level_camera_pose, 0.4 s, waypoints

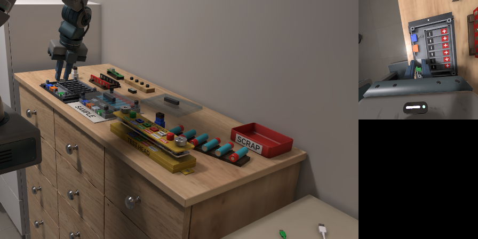R -361 369 1269, -28 94 18, 81 13 57, 17. Base. Camera 1336, 3 36 93, 100 -7 0
R410592567472594518581513557017 B500500500

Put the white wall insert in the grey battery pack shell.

R407595568470593520577512562000
